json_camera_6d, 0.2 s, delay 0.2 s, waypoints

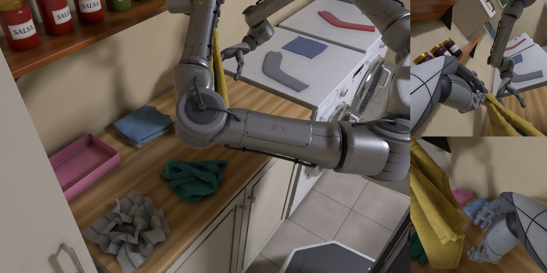R 87 -233 1341, -15 98 -12, -99 -14 7, 46, tips 13 20 134, 25 82 136, 7 82 135, -11 83 132. L 16 -339 1073, 13 46 88, -30 86 -41, 0, tips 19 -52 131, 28 -63 137, 7 -62 136, -11 -54 131. Base. Camera 915, 0 -75 -67
{"right": {"position": [0.087, -0.233, 1.341], "rotation": [-0.056, -0.126, -0.990, -0.987, -0.142, 0.074], "gripper": 0.046, "thumb": [0.013, 0.020, 0.134], "index": [0.025, 0.082, 0.136], "middle": [0.007, 0.082, 0.135], "ring": [-0.011, 0.083, 0.132]}, "left": {"position": [0.016, -0.339, 1.073], "rotation": [0.946, 0.208, -0.248, -0.297, 0.864, -0.407], "gripper": 0.000, "thumb": [0.019, -0.052, 0.131], "index": [0.028, -0.063, 0.137], "middle": [0.007, -0.062, 0.136], "ring": [-0.011, -0.054, 0.131]}, "base": [0.000, 0.000, 0.000]}

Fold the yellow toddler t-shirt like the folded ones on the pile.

{"right": {"position": [0.063, -0.227, 1.328], "rotation": [-0.096, -0.230, -0.968, -0.987, -0.101, 0.122], "gripper": 0.044, "thumb": [0.013, 0.020, 0.134], "index": [0.025, 0.081, 0.136], "middle": [0.007, 0.083, 0.135], "ring": [-0.011, 0.083, 0.132]}, "left": {"position": [0.017, -0.340, 1.073], "rotation": [0.946, 0.208, -0.249, -0.297, 0.864, -0.406], "gripper": 0.000, "thumb": [0.022, -0.080, 0.115], "index": [0.021, -0.038, 0.125], "middle": [0.006, -0.050, 0.130], "ring": [-0.011, -0.055, 0.131]}, "base": [0.000, 0.000, 0.000]}
